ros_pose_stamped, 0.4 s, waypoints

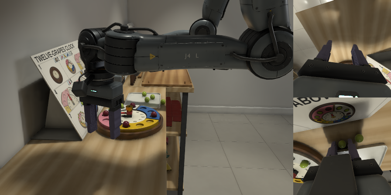R 482 -217 21, 0 0 -100, 26 -97 0, 35. L 300 251 122, 0 0 -100, 99 -16 0, 59. Base. Camera 14 746 403, 31 -89 -33, -94 -33 0
right_pose: {position: {x: 0.4822, y: -0.2169, z: 0.0210}, orientation: {x: -0.991, y: -0.132, z: 0.000, w: 0.000}}
right_gripper: {position: 0.0345}
left_pose: {position: {x: 0.2997, y: 0.2505, z: 0.1225}, orientation: {x: -0.761, y: -0.649, z: 0.000, w: 0.000}}
left_gripper: {position: 0.0593}
base: {forward: 0.0000, left: 0.0000, turn_left: 0.000}

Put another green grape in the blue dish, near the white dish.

right_pose: {position: {x: 0.4821, y: -0.2169, z: 0.0212}, orientation: {x: -0.991, y: -0.132, z: 0.001, w: -0.001}}
right_gripper: {position: 0.0195}
